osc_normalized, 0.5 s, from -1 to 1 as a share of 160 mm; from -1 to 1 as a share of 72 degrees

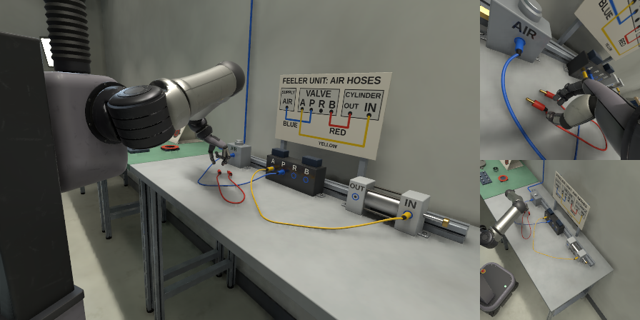R 549 -51 53, 6 3 -100, 41 -91 0, 22, tips 12 22 104, 20 56 105, 5 57 105, -8 33 56. Base. Camera -286 -524 319, 88 40 -26, 43 -90 5

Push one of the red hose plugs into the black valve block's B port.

[0.042, -0.012, -0.159, 0.001, -0.006, 0.022, 0.45, 0.000, 0.000, 0.000, 0.000, 0.000, 0.000, 0.000, 0.000, 0.000, 0.000, 0.000, 0.000, 0.000, 0.000, 0.000]
